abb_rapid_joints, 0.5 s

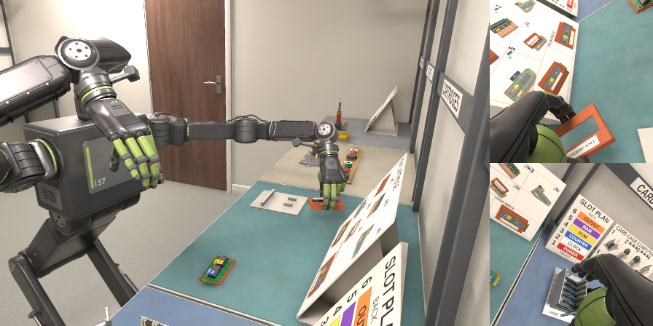R joints 123 48 -77 117 -88 100 -112, 401 -167 307, 0 0 -100, 100 0 0, 96, tips 15 -12 123, 21 106 124, 4 106 125, -13 107 122, -28 104 102. L joints 81 57 -72 55 112 -77 -61, 566 422 63, 0 0 -100, -58 82 0, 53, tips 15 -13 124, 24 -81 125, 7 -81 125, -10 -43 56, -22 -42 51. Torso joints 320. Base. Camera 908 -569 538, -52 79 -33, 84 55 1
T_ROB_R: MoveAbsJ [123.1,48.3,-76.7,116.5,-87.7,100.5,-111.9], vmax, fine, tool0;
T_ROB_R: g_MoveTo 96.0;
T_ROB_R: Set_thumb [14.9,-12.0,123.1];
T_ROB_R: Set_index [21.1,105.6,124.2];
T_ROB_R: Set_middle [3.9,106.3,125.3];
T_ROB_R: Set_ring [-12.5,106.7,121.6];
T_ROB_R: Set_little [-28.2,104.4,102.2];
T_ROB_L: MoveAbsJ [81.1,57.2,-72.1,54.7,111.8,-76.6,-61.0], vmax, fine, tool0;
T_ROB_L: g_MoveTo 52.8;
T_ROB_L: Set_thumb [15.2,-13.1,124.3];
T_ROB_L: Set_index [23.6,-81.0,125.1];
T_ROB_L: Set_middle [6.7,-80.9,125.2];
T_ROB_L: Set_ring [-10.3,-42.9,55.8];
T_ROB_L: Set_little [-22.1,-41.9,51.0];
Set_torso [319.6];
Set_base [0.0,0.0,0.0];

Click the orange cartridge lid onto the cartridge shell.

T_ROB_R: MoveAbsJ [123.2,48.1,-76.7,116.1,-87.6,100.6,-112.1], vmax, fine, tool0;
T_ROB_L: MoveAbsJ [84.0,65.3,-77.8,92.3,95.6,-60.4,-12.4], vmax, fine, tool0;
T_ROB_L: g_MoveTo 38.2;
T_ROB_L: Set_thumb [15.6,-31.2,122.2];
T_ROB_L: Set_index [22.8,-72.6,124.3];
T_ROB_L: Set_middle [6.5,-70.4,123.2];
T_ROB_L: Set_ring [-10.6,-43.4,55.5];
T_ROB_L: Set_little [-21.8,-42.1,51.2];
Set_torso [317.6];
Set_base [-0.1,-0.1,0.0];
